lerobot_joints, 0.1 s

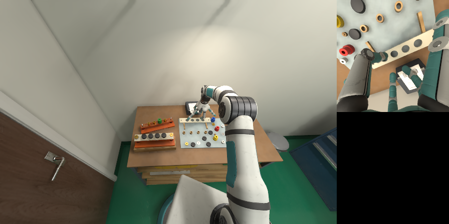R joints -19 58 68 0 55 -14, 697 220 965, -1 0 -100, 84 54 0, 49, tips 0 -32 147, 113 -37 129, 19 26 147, -19 26 146, -111 -36 131. Torso joints 796. Base. Camera 15 218 1738, 60 25 -76, 39 -92 0
{"j1.pos": -18.8, "j2.pos": 57.6, "j3.pos": 67.6, "j4.pos": 0.5, "j5.pos": 55.0, "j6.pos": -14.4, "grip.pos": 31, "thumb_x.pos": 0.0, "thumb_y.pos": -32.2, "thumb_z.pos": 146.6, "index_x.pos": 112.9, "index_y.pos": -36.6, "index_z.pos": 129.0, "middle_x.pos": 18.9, "middle_y.pos": 26.5, "middle_z.pos": 146.8, "ring_x.pos": -19.2, "ring_y.pos": 26.5, "ring_z.pos": 146.5, "little_x.pos": -110.6, "little_y.pos": -36.0, "little_z.pos": 131.2, "t1.pos": 796.0, "forward.pos": 0.0, "left.pos": 0.0, "turn_left.pos": 0.0}

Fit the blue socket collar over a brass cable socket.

{"j1.pos": -14.6, "j2.pos": 59.2, "j3.pos": 64.6, "j4.pos": -0.1, "j5.pos": 55.8, "j6.pos": -17.3, "grip.pos": 31, "thumb_x.pos": 0.0, "thumb_y.pos": -31.6, "thumb_z.pos": 146.6, "index_x.pos": 112.4, "index_y.pos": -37.0, "index_z.pos": 129.4, "middle_x.pos": 18.6, "middle_y.pos": 26.0, "middle_z.pos": 146.9, "ring_x.pos": -19.2, "ring_y.pos": 26.3, "ring_z.pos": 146.4, "little_x.pos": -114.2, "little_y.pos": -36.6, "little_z.pos": 127.6, "t1.pos": 795.9, "forward.pos": 0.0, "left.pos": 0.0, "turn_left.pos": 0.0}
